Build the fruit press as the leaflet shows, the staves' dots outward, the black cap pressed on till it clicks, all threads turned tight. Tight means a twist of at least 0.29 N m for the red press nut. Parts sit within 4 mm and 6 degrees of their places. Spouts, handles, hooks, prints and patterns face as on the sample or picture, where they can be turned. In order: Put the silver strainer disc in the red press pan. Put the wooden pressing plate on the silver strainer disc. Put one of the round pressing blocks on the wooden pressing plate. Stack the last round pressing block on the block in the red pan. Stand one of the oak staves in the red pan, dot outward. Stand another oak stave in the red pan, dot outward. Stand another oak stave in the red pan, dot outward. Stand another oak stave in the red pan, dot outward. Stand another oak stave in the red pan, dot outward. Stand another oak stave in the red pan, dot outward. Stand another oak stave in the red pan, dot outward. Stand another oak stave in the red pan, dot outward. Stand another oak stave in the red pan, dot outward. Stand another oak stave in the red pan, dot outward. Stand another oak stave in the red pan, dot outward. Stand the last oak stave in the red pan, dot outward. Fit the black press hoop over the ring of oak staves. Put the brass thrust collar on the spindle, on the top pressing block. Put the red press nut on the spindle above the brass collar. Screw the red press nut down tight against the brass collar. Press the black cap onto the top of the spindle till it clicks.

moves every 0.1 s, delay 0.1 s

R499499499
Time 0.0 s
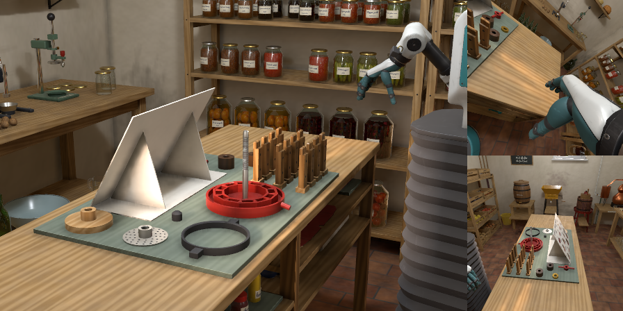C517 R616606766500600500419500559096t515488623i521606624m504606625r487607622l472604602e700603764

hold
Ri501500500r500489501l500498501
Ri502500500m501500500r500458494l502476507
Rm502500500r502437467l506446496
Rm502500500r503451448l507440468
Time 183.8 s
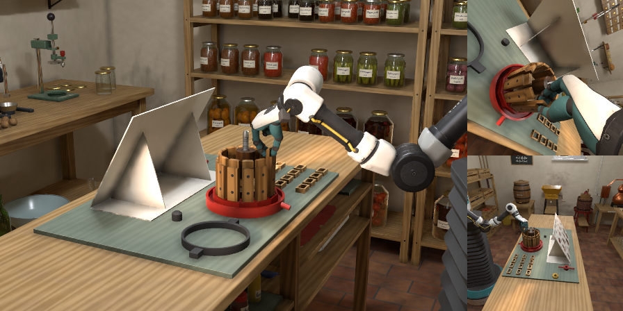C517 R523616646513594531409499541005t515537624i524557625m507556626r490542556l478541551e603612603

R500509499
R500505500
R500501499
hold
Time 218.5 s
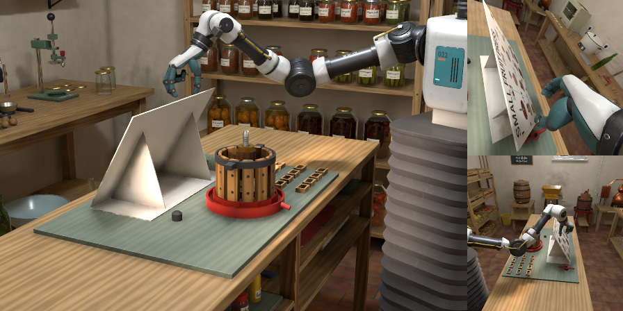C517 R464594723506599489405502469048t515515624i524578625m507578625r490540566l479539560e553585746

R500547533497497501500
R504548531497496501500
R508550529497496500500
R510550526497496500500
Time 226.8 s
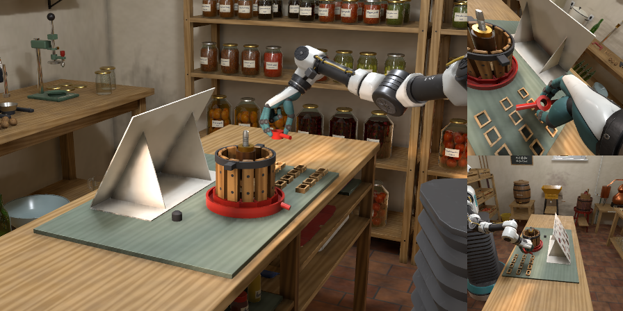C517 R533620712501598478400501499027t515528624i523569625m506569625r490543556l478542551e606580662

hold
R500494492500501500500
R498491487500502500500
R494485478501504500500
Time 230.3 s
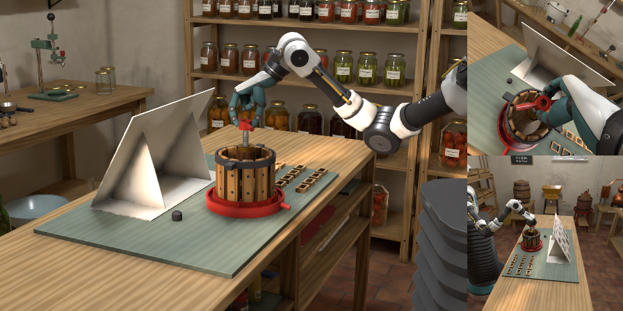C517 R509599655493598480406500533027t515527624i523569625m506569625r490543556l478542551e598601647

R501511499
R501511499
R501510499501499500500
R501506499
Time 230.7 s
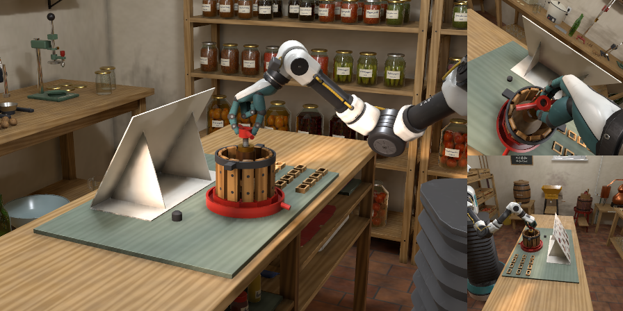C517 R509604655493598480406500533027t515527624i523569625m506569625r490543556l478542551e601603647

R501505499500500500500t501518495i499489497m500490496
R501502499t500506499i500496499m500496499
R501501499t500499500i500501500m500501500
Rt500497500i500503500m500504500
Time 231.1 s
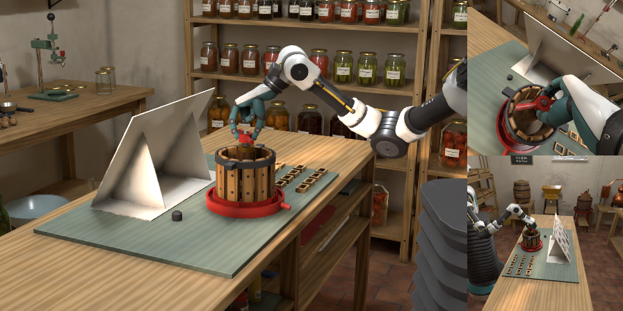C517 R509607655493598480406500533028t515527624i524569625m506568624r490543556l478542551e602604647

Rt500496500i499505500m500506500
Rt500491500i500508500m500508500r500498504l501498502
Rt500493500i500504500m500504500r500499503l500499503
Rr500498506l500498505
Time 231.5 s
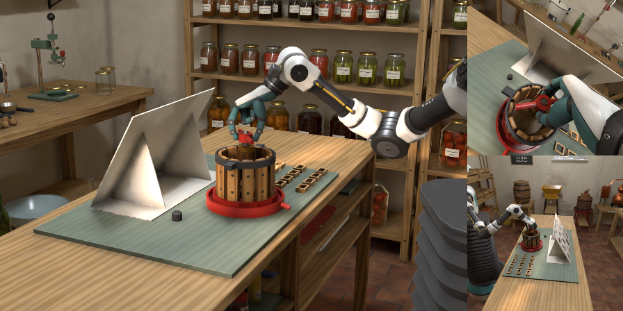C517 R509607655493598480406500533039t515521624i523575625m506575625r490542557l478541552e602604647

R500495497502500500500m500500501
R499490496505500499500
R498486492506500498500t500505500i500496500m500496500r500500504l501500504
R497485487507500497500m500495500
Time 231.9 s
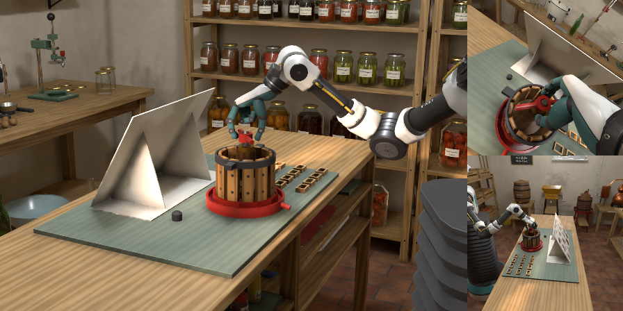C517 R509606654494598483406500533045t515517624i523577625m506577625r490540562l478539556e600605646

R497487482507500497500i500496500m500495500
R499490477508500497500t500503500i500496500m500495500
R502493475508500497500t500503500i500496500m500495500
R503495476507500497500i500496500m500495500
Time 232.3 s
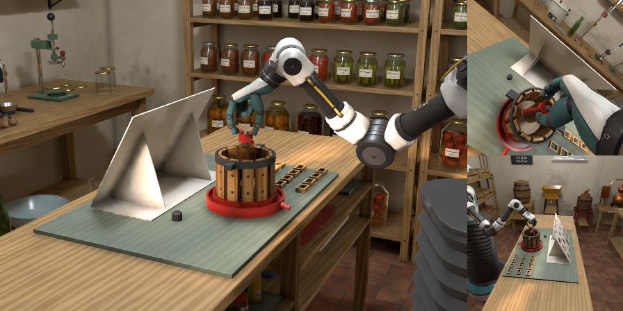C517 R507602649497600492406500533034t515522624i523571625m506571625r490540566l479539560e590608635

R497498484506500498500t500503500i500496500m500495500
R487501493t500503500i500496500m500495500
R480504504t500503500i500496500m500495500
R478507513t500503500i500496500m500495500
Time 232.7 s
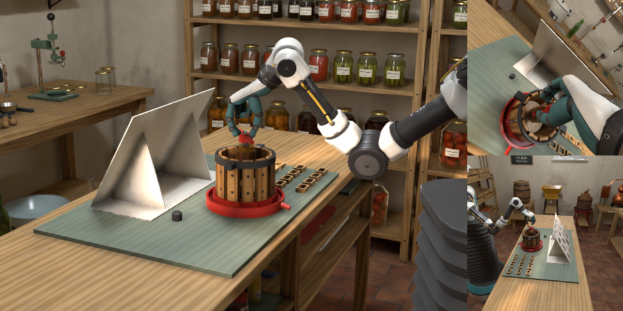C517 R506601643500600500406500533025t515525624i523566625m506564625r490540566l479539560e582610623

R481508520t500503500i500496500m500495500
R486507524t500504500i500496500m500495500
R494505528t500504500i500496500m500495500
R503503531t500504500i500496500m500495500
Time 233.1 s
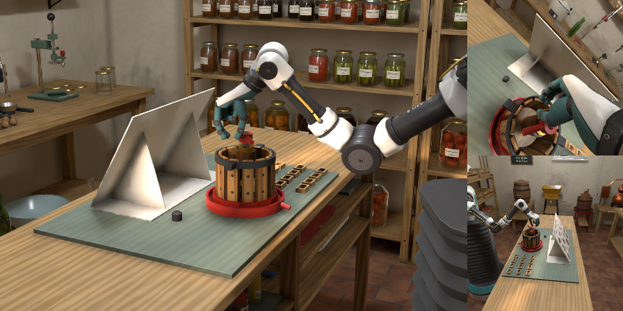C517 R498605650501600500406501533016t515529624i523561625m506558625r490540566l479539560e579607624

R515502532t500504500i500495500m500495500
R527501531500499501500t499503501i500495500m500496500
R538500521t499502501i500495500
R545498507500498500500t498502501i500495500
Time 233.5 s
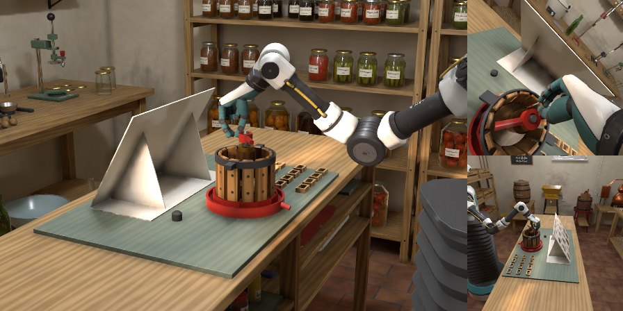C517 R501607662500600500405500533002t517537624i524556625m506552626r490540566l479539560e587605636

R542498488500497500500t499504500
R535498472500496500500t499504500
R522499460500496499500t500503499i499497499m500498499l500500499
R506499455500496499500t502514495i498492497m499491496r500500498l500500498
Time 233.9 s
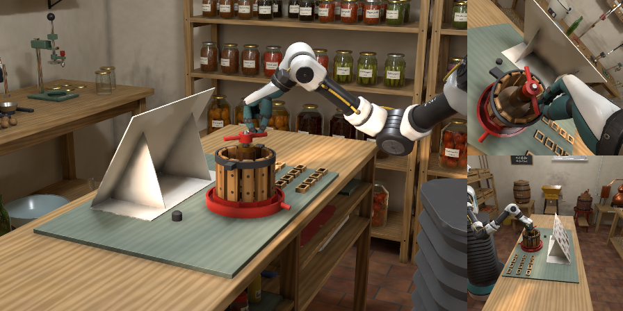C517 R518607661499600501404499529000t515541624i524551626m506551626r490540566l479539560e608603651

R488500458499497500500t503526487i496486493m498487492r500500497l500500497
R472500465499497500500t505532482i496483492m498484490r500500497
R462500478500497499500i496484492m497486491r500500497l501501498
R457499493500497499500t504531483r500500497l501501498
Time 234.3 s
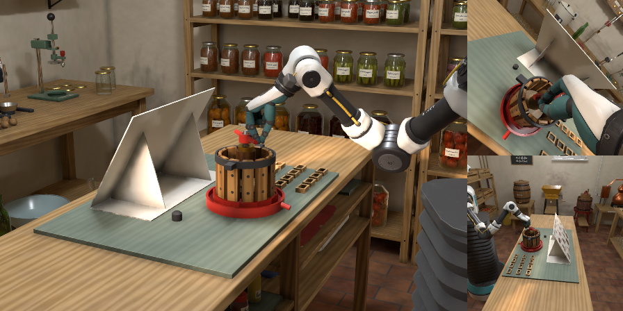C517 R515607645499600500403499525000t515543623i521550625m507548624r490540563l479539557e598612637

R460499511500497500500r500500497l501501498
R467499527500497500500r500500497l500500498
R482499538501497500500t502522489i495489495m498491494r500500497l500500498
R498498543501497501500t502513494i497493497m498495497l500500498
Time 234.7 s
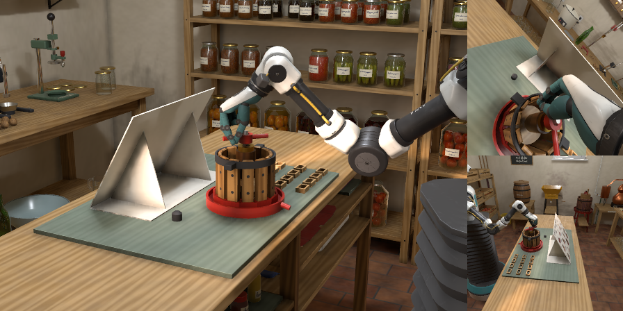C517 R500607648501600500402501521000t516545623i525549625m507547624r491540559l479541554e583608628

R515498540501497501500t501505497i499497499m498499499r499501497l500501498
R530498532500497501500t500498500i500499500m498501501l500501498
R540498517500497501500t500498500m500499501r499502499
R545498501500497501500t501511495i497493497m500495497r500501502l500500501
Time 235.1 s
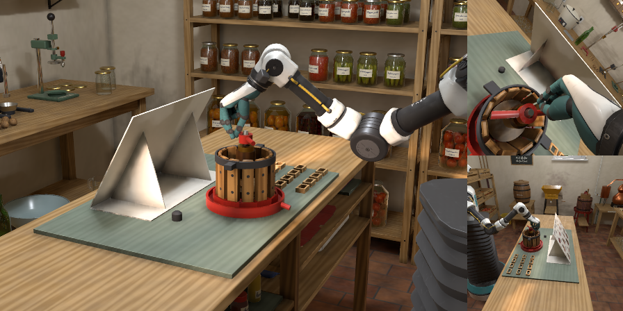C517 R503608664500600500401500517000t516544623i525551626m505549625r490541556l478541552e590603640

R541498483500497500500t503524488i496487493m499489492
R532499467500496499500t504529484i495484492m499487491r500501501
R517500457500496499500m497486492r500501499l500500499
R500499454500497500500i494485493m496488492
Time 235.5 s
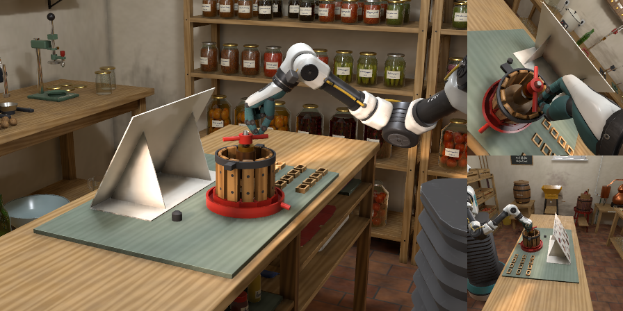C517 R518608660500600501401500513000t517546621i525549625m508548624r490542558l478541553e612599655

R483499460499497500500t503527486i496482492m498488492r500501499
R469499469499497500500i497482491r500501499
R460500483500497499500i497481491m498488492
R456500498500497499500
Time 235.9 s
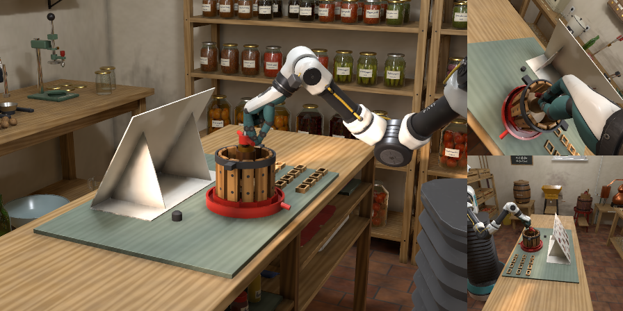C517 R514608645500600500400500508000t515547622i523551626m505546623r490543556l478541551e600610641

R461500516500496500500t504523487i496486493m499490493r500500498l500501499
R471499531t502515492i497490496m499494496r499501498l500501498
R488498540501497501500t500506496i498494497m498497498r499501498
R504498543501497500500t498497500i499498500m499501501r500501498l500501498
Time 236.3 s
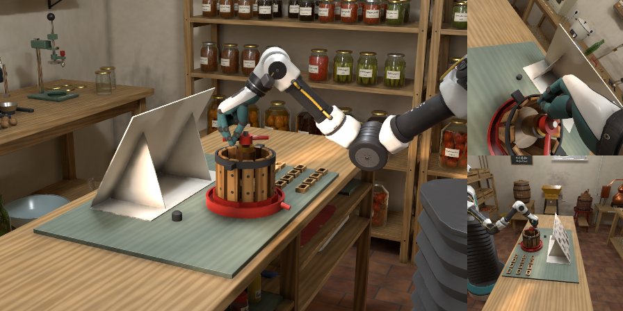C517 R499608649501600500400501504000t516548622i525551626m506547624r490544555l478542550e585606632

R520498538501497501500t499495501i500499500m501503502r500500501l501500501
R533498528500497501500m501501502r500499503l501499503
R542498512500497501500t499503498i499496498m500499499r500498505l501498504
R545498496500497500500t501516493i497490496m499493495l501498503
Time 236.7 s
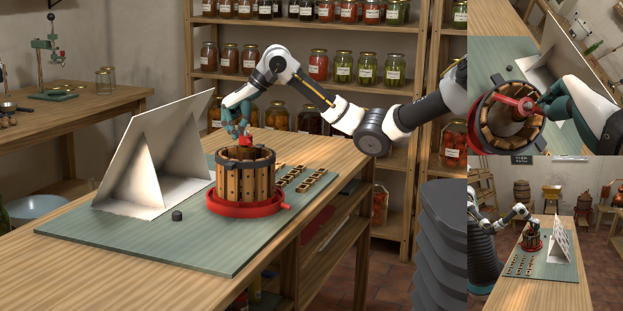C517 R504608664500600500400500499000t516545622i525551626m505548625r490543556l478542551e593601644

R539499477500497500500t503527485i495485492m499488491r500500501l501499501
R528499463500497499500t504527486m500487493r500501499l500501499
R512499456499496499500i496485492m500489493r500501498
R495500455l500501498
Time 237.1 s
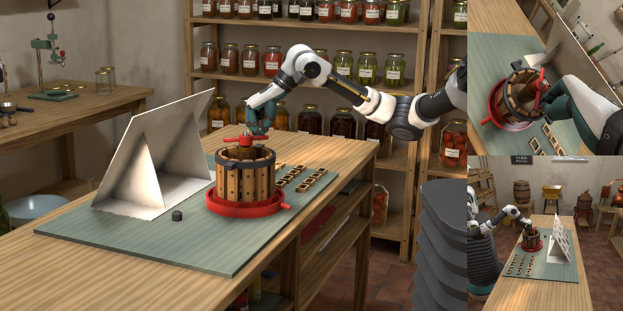C517 R519608659500600501400500496000t515547621i519553626m506547623r490543558l478541553e615596658

R478500462499497500500t504526486i499480491m498488492r500500498
R465500472500497500500
R458499488500496500500
R456500504t502521488i495486493m498490493r500501499l500501499
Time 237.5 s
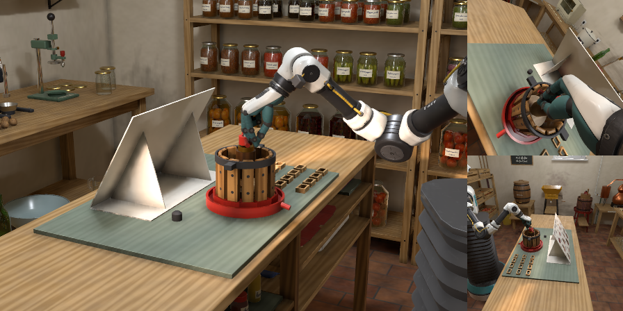C517 R513608644500600500400500491000t516549621i524550625m506547624r490543556l478542551e601608644

R464499521501497500500t501513493i497491496m499494496r500501498l500501498
R476499533501497500500t499504497i498495498m498497499
R493498541501497500500t498496500i499498500m498501501r499501498l500501498
R509498542500497501500t498493501i499500500m501503502r500500501l500499501
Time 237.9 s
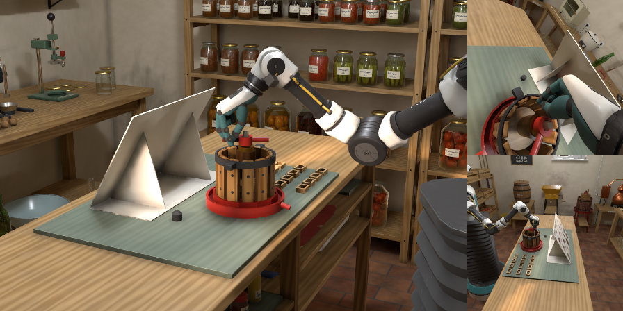C517 R498609650501600500401501487000t516549621i525550625m504547623r490544554l478543549e585604635

R525498535500497501500i500499500m501501502r500499503l501498503
R537499524500497500500r500498504l501498504
R543498508501497500500i500499500m500503501r500498504l501499504
R543498490500497500500r500499503
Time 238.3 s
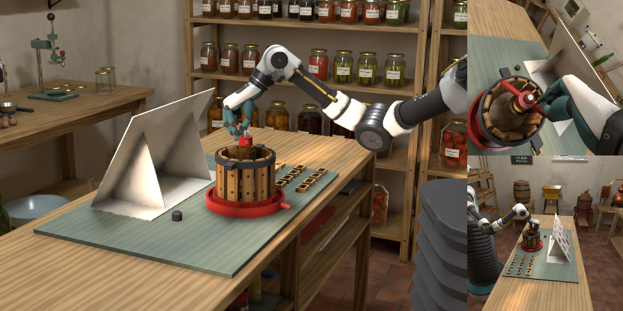C517 R505609665500600500402500483000t516546621i526551626m505547625r490542557l478541552e595599647

R535499473500497500500
R524499460499496500500t500508497i497493497m499497498r500500501l501499501
R507499455499496500500t502520490i495487494m499490494l501500500
R490499456500497500500t503525486i495485492m499488492r500501498l500501499
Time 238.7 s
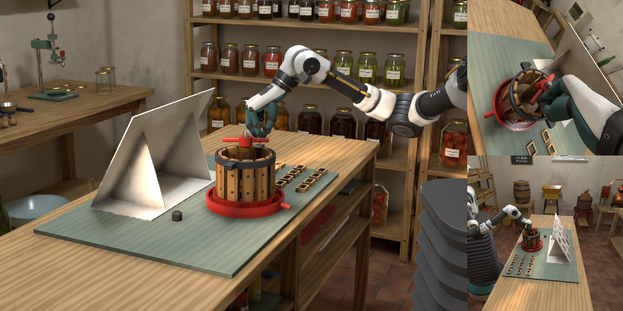C517 R519609658500600501402500478000t516546620i525550626m504547624r490541560l478540554e615594659

R483499467500498500500t503524487l500501498
R488499482t502525487i497482492r500501497l500501498
R496499495i502480491l500501498
Rt502518491i502484494m498493496r500501498l500501498
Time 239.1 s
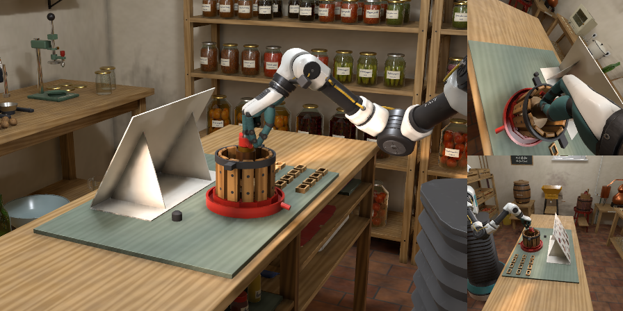C517 R515609644500600501403500475000t516547621i518554626m507546623r490542558l478541552e606604650

Rt500510495i501489496m497496498r500501498l500501498
Rt499501499i502494498m498501500r499501498l500501498
Rt499493501i501498500m500504502r499501498
R492499497500499500500r500500501l501499501
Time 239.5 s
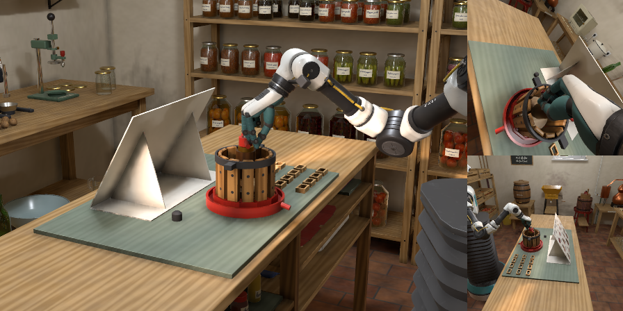C517 R516609645500600500403500475000t515548620i524552626m504546623r490543555l478543550e605604649

R477499494500498500500r500499503l501498503
R464499496r500498504l501498504
R459499504r500499503
R465500518r500499502l501499502
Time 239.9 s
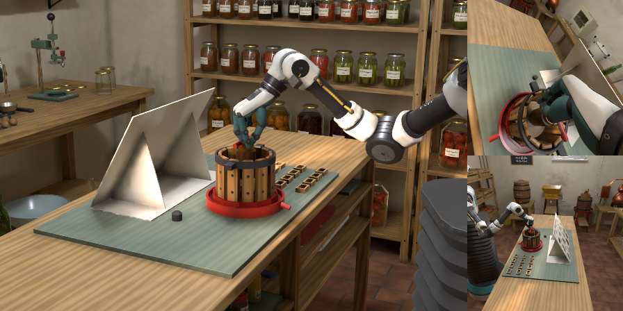C517 R508609644500600500404500474000t516545620i525552626m505546623r490542558l478541552e595606641

R476500530
R491499537m500504502r500500501
R505497540r500500501
R517497534i500498500m500499500
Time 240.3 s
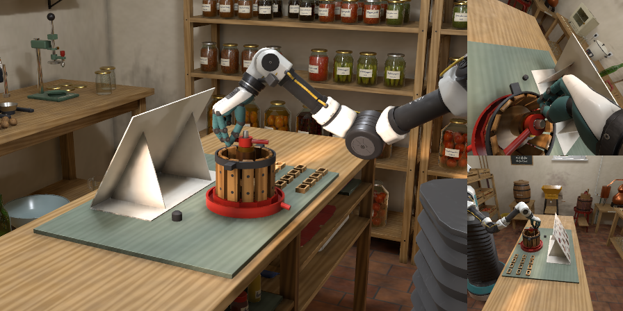C517 R497610654501600500404500473000t515543621i524552626m504550625r490542560l479540554e584600637

R525498526t500508497i498493497m500495497l500500501
R527499515t502520491i496487494m500489493r500500499l500501500
R524499507t504527486i495485492m499486491r500501498l500501498
R519499501t504526487r500501497
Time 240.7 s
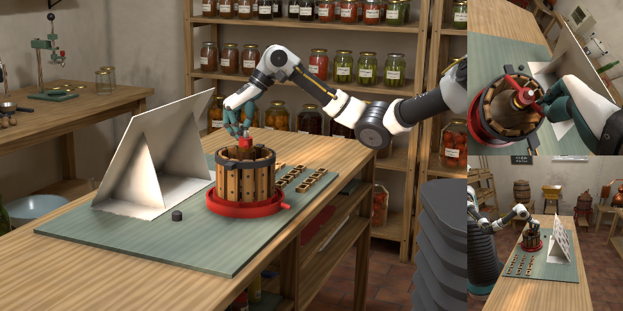C517 R505610665500600500404500474000t515546620i524548625m505548624r490542560l479540555e594597647

R514499498i495485492m498485491l500501498
R510499497t503524487r500501498l500501498
R507498498
Rt503523487
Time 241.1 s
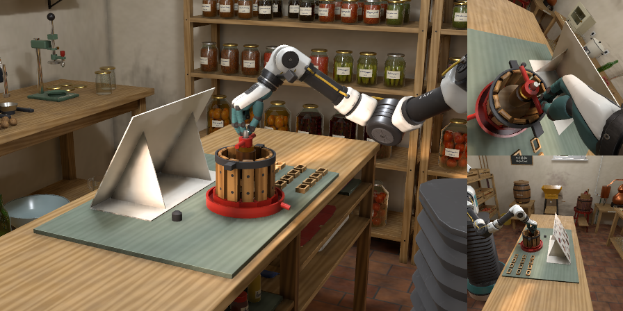C517 R510610666499600501403500474000t516549620i524551626m506549625r490543557l478542552e601597652

Ri495481491m498483490r500500499
R504499498500499499500
hold
R504499497
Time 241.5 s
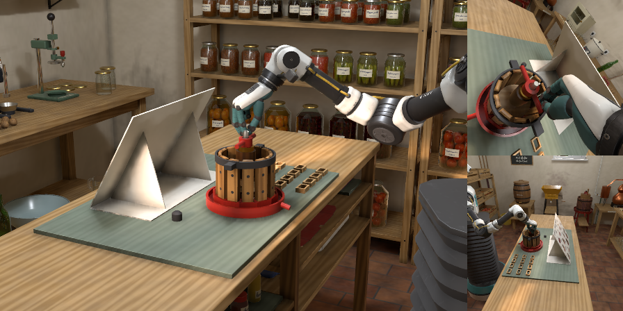C517 R510610666500600500404500474000t516550620i524552626m506549625r490543556l478542551e602597653

hold
R507499497
R508499496
R508499496
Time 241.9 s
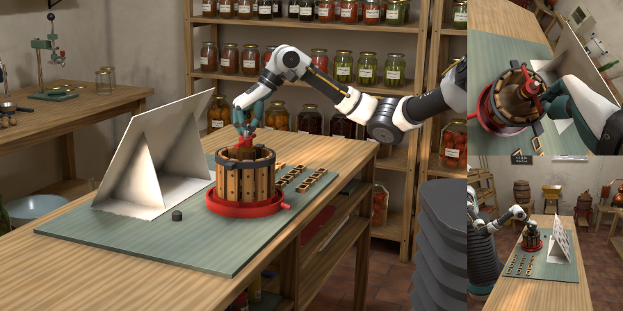C517 R510610666500600500404500473000t516550620i524552626m506549625r490543556l478542551e602596653

hold
hold
R503498497
R499498497
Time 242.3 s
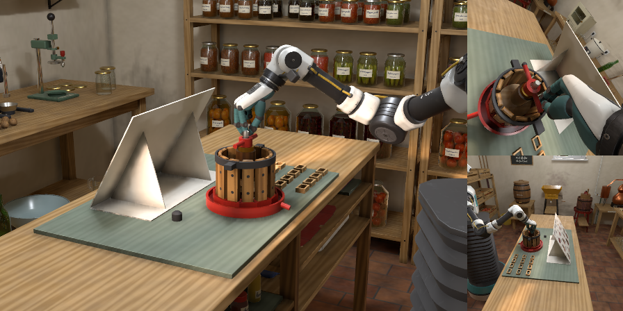C517 R511610666500600501404500473000t516551620i524553626m506549625r490543556l478542551e603596654

R494496497
R489493498500500500500t503523487
R487484498500501500500
R486477496500503500500t503523487i495483491m499487491
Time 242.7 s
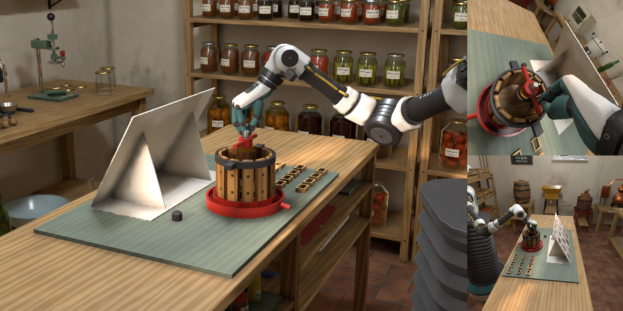C517 R509609666500600500404500473000t516550621i524551626m506548625r490543556l478542551e598597651

R478477491500506499500t502511494i497492496m500496495r500499502l500499501
R469484485501511499500t500487502i501511501m501515501r500498506l500499502
R460496476501514499500t499471504i501520501m501521501l501498507
R456507470501516499500t499469505i500520500m501523502r500499507l501499505
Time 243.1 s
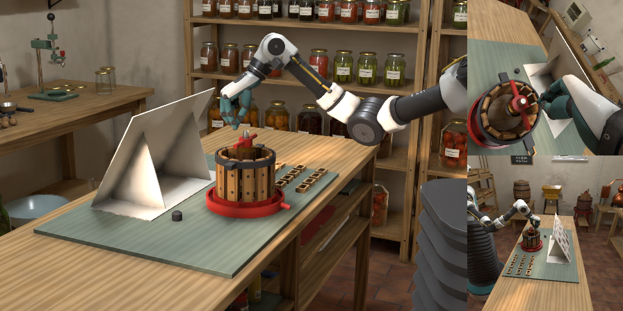C517 R500602663501600500402501481000t516550620i524554626m506552624r490542559l478541552e584595642

R456517465501517499500t499479502i499515499m500515500l500499502
R459523463501517500500r500499503l500500502
R464529462501517501500m499502500
R469534463501516501500
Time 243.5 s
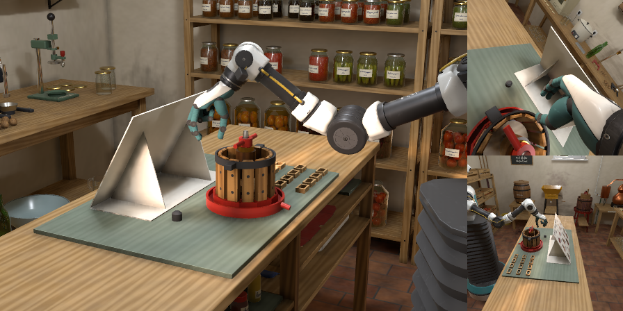C517 R483607651503600500400503504041t515519624i524575625m507575625r490540565l478539557e570595623

R472539463501516501500l500500501
R475541465501516501500
R479543467501517502500
R483541472501516502500
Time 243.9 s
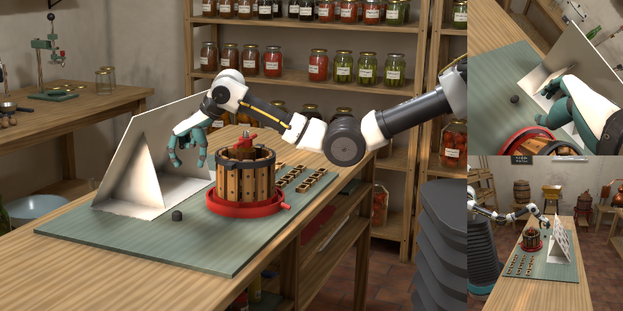C517 R471623637502600500403502525043t515518624i524576625m506575625r490540566l478540559e565598606

R488534479500513502500
R493522486500508501500
R498510493501504501500
hold
